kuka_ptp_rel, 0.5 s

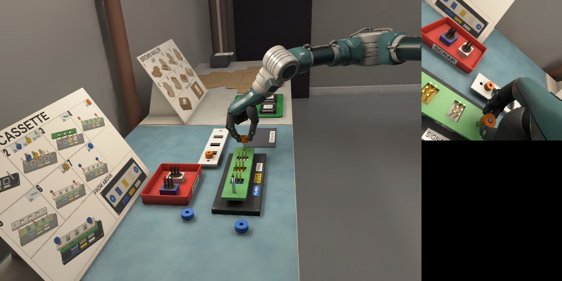R joints 76 63 -77 102 58 -66 47, 599 -275 934, -1 0 -100, 100 -7 -1, 15, tips 15 30 125, 23 59 126, 6 61 126, -10 43 56, -22 42 51. Torso joints 656. Base. Camera 542 588 1325, 16 -90 -42, -99 -13 -9

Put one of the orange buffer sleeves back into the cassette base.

PTP_REL {A1 -1.06, A2 -0.06, A3 -0.66, A4 -0.18, A5 -1.08, A6 1.38, A7 0.67}
GRIP(0.3)
